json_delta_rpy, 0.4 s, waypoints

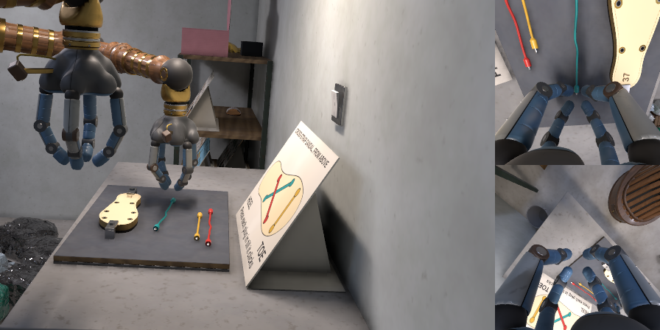R 656 -326 248, 0 0 -100, 0 100 0, 38, tips 0 -29 179, 28 0 179, 0 28 179, -28 0 179. L 778 145 77, 0 0 -100, -77 -64 -1, 28, tips 0 24 179, 24 0 179, 0 -24 179, -24 0 179. Camera 886 -1251 468, 6 97 -23, 100 -4 7

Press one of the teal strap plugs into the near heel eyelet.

{"right": {"position": {"x": 0.2, "y": -0.2, "z": -0.2}, "rotation": {"roll": -0.1, "pitch": -0.1, "yaw": 0.0}, "thumb": {"thumb_x": 0.0, "thumb_y": -0.5, "thumb_z": -0.2}, "index": {"index_x": -0.3, "index_y": 0.2, "index_z": -0.2}, "middle": {"middle_x": 0.0, "middle_y": -0.7, "middle_z": -0.1}, "ring": {"ring_x": 0.3, "ring_y": 0.2, "ring_z": -0.2}}, "left": {"position": {"x": 0.9, "y": 1.0, "z": -14.7}, "rotation": {"roll": -0.5, "pitch": 0.2, "yaw": 0.7}, "thumb": {"thumb_x": 0.0, "thumb_y": -0.2, "thumb_z": 0.0}, "index": {"index_x": 0.4, "index_y": 0.0, "index_z": -0.2}, "middle": {"middle_x": 0.0, "middle_y": -0.2, "middle_z": -0.1}, "ring": {"ring_x": -0.4, "ring_y": 0.0, "ring_z": -0.2}}}
